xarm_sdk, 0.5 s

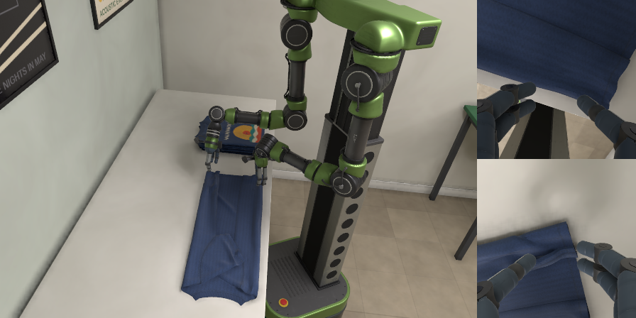R 392 -289 78, 0 0 -100, -60 -80 -1, 48, tips 0 -33 145, 12 32 146, -12 32 147. L 227 -119 83, 0 1 -100, -21 -98 -1, 48, tips 0 33 145, 12 -32 146, -12 -32 146. Base. Camera 863 1068 1175, -33 -73 -59, -93 37 5
right.set_servo_cartesian([391.9, -288.6, 77.7, -179.7, 0.0, -36.7])
right.set_gripper_position(324)
right.move_thumb(0.0, -33.2, 145.3)
right.move_index(11.5, 32.0, 146.4)
right.move_middle(-11.5, 32.0, 146.8)
left.set_servo_cartesian([227.0, -119.3, 82.8, -179.5, 0.1, -12.4])
left.set_gripper_position(324)
left.move_thumb(0.0, 33.2, 145.3)
left.move_index(11.5, -32.1, 146.1)
left.move_middle(-11.5, -31.9, 146.4)
base.move(0.0, 0.0, 0.0)

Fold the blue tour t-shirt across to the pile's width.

right.set_servo_cartesian([388.6, -292.1, 42.8, -179.6, 0.2, -28.1])
right.set_gripper_position(327)
right.move_thumb(0.0, -33.1, 145.3)
right.move_index(11.5, 32.2, 146.4)
right.move_middle(-11.5, 32.0, 146.7)
left.set_servo_cartesian([198.1, -192.9, 44.2, -179.8, -0.1, -26.9])
left.move_thumb(0.0, 33.1, 145.3)
left.move_index(11.5, -33.1, 146.2)
